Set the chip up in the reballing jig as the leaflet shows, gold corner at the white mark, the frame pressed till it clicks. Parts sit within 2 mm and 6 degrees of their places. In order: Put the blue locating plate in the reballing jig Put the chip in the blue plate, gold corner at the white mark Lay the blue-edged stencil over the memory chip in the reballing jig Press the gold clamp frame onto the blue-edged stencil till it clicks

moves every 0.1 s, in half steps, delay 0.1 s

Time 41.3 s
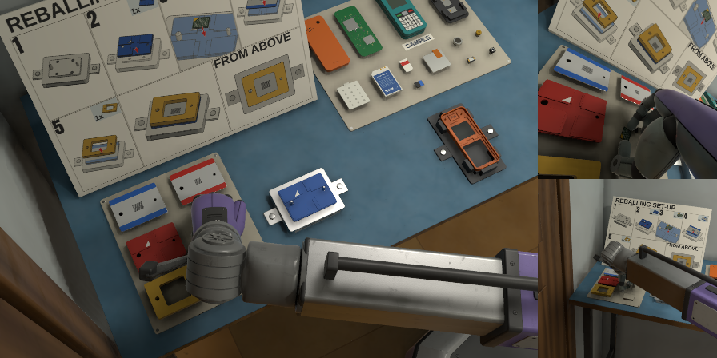C565 R486732333500600500495500600004t518530604i518563604m506535582r492531574l483532566e517681303

R502478500500498500500t500501500i500502501m500500501l500500501
R502476500500494500500i500499500m500501503r499500502l500500502
R502482500500476500500i500499500
R502488500500456500500m500501503r499500502l500501502
R502492500500440500500r500501502l500501502
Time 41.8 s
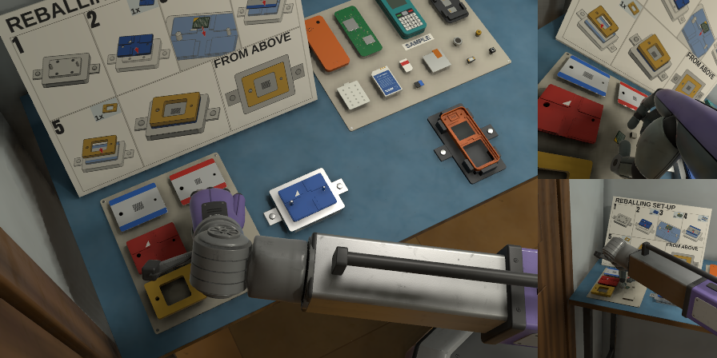C565 R486727333500600500479500598005t518530605i518565605m507536585r491531577l482532568e521677304

R502494500500434500500m500501502l500501502
R502494500500430502500
R501494502500428502500l500500502
R501492502500428502500
R501492502500430502500l500500501
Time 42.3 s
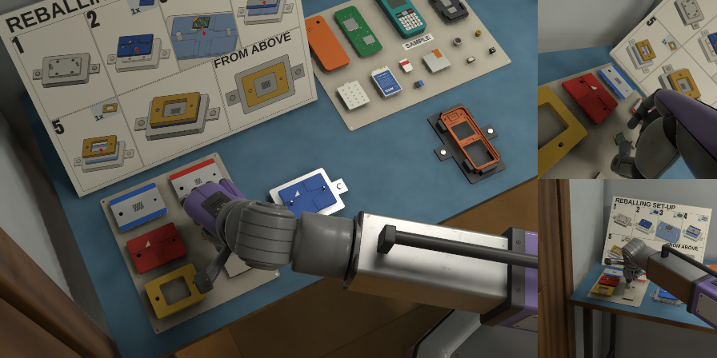C565 R486727334501600501432500573005t518531605i518565605m507536586r491532578l482532570e531677310

R501494502498430501500
R501494502498430501500
R499496504498430501500
R499496504500430502500
R499498506500442502500
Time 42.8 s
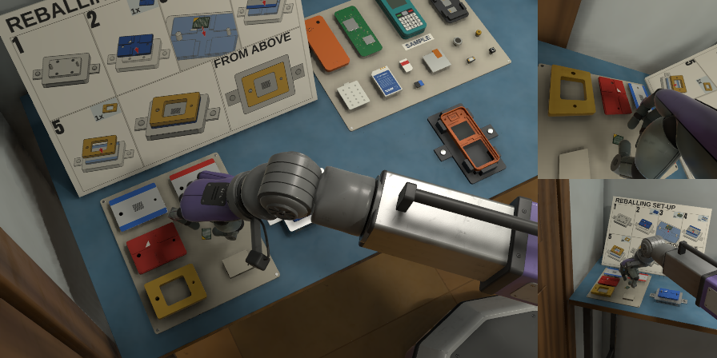C565 R486726334500600501402500521005t518531605i518565605m507536586r492532578l482532570e538676323

R501498504498456501500
R501500502498474500500
hold
R502498500
hold
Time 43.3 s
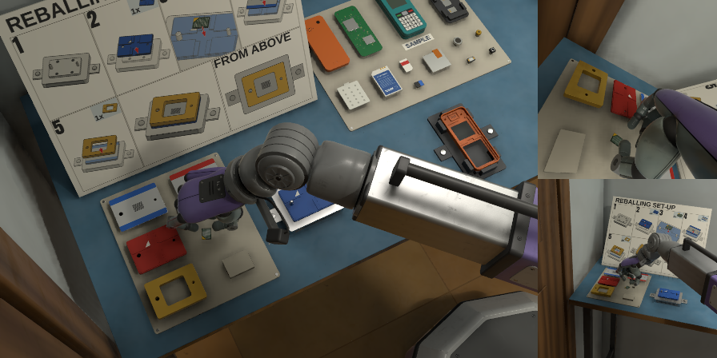C565 R485726335500600500400500494005t518531605i518565605m507536586r492532578l482532570e537676331

hold
R502504500
R502512500
R504518501
R504516501
R504516501
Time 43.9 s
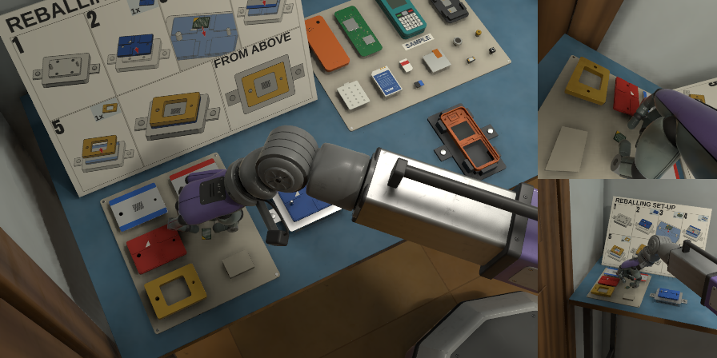C565 R486729335500600500400500495005t518531605i518565605m507536586r492532578l482532570e537679331

R502514500
R502512500
R502510500
hold
hold
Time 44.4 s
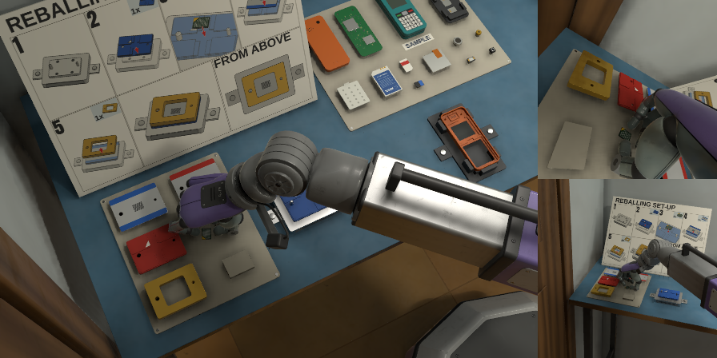C565 R486732335500600500400500495005t518531604i518564604m507536586r492532578l482532570e537681332

Rt500502500i500499501
Rt500505500i501496500
hold
Ri500496500
R502500500t500502500i500496500
Ri500496500
R502498500t500502500i501496499
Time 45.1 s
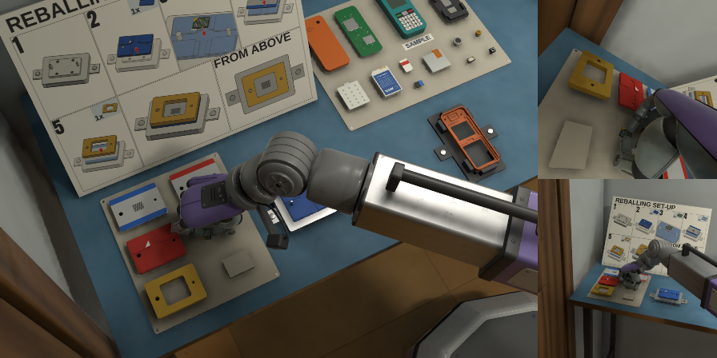C565 R486732335500600500400500495000t517536604i519559604m507536586r492532578l482532570e537681332

Rt500500499i500499499r500499499l501500500
Rt500501498i500498498m500498496r500499496l501499497
R502496500l501499496
R502494500t501504499i501496499m500498496r500499496l501499496
R502490499m500498496r500499496l501499496
